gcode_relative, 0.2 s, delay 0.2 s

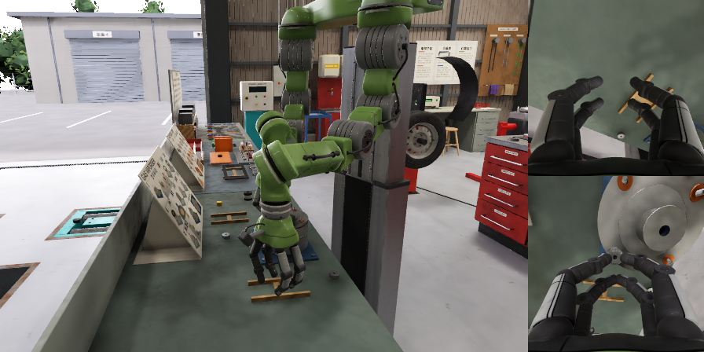R 375 117 128, 0 0 -100, -98 21 0, 10, tips 18 -13 144, 18 14 145, -18 5 145, -18 -5 145. L 513 354 100, -1 0 -100, 18 -98 0, 37, tips 19 27 146, 18 -26 147, -18 -26 147, -18 27 146. Base. Camera 863 918 519, -48 -83 -28, -87 50 -1

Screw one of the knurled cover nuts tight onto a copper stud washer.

T1 G91 G1 X5.3 Y-3.6 Z-0.2 A-0.1 B-0.1 C-21.6 S0.0
T1 M100 (thumb) 0.4 2.5 -1.1
T1 M100 (index) 0.0 -2.0 -1.6
T1 M100 (middle) 0.0 -2.1 -1.6
T1 M100 (ring) 0.0 2.0 -3.0
T2 G91 G1 X0.0 Y0.0 Z0.0 A0.0 B0.0 C0.0 S37.5
